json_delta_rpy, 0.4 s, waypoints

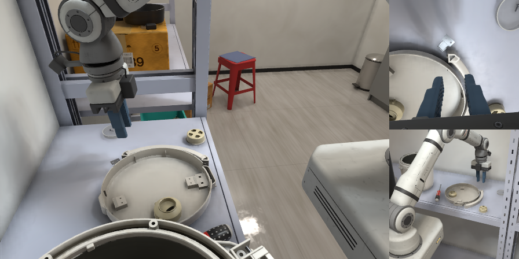R 233 595 99, 6 -9 -99, 98 -17 7, 27. Camera -240 512 408, 82 -12 -57, -14 -99 1

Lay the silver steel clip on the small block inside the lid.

{"arm": {"position": {"x": -11.1, "y": 35.5, "z": -42.7}, "rotation": {"roll": 5.3, "pitch": 3.3, "yaw": -5.7}}}
